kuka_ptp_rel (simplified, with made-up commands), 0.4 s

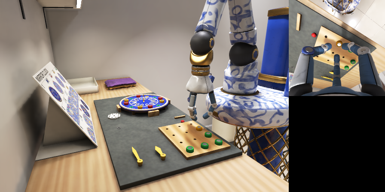R joints -14 14 8 134 -4 31 -63, 357 115 901, 0 0 -100, 3 100 0, 32, tips 0 -24 146, 20 12 146, -21 12 147. Torso joints 532. Base. Camera 741 656 1176, -30 -91 -29, -94 33 -4

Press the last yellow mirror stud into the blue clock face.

PTP_REL {A1 -0.97, A2 2.31, A3 -0.23, A4 0.35, A5 -0.48, A6 -2.95, A7 2.47}
GRIP(32.5)
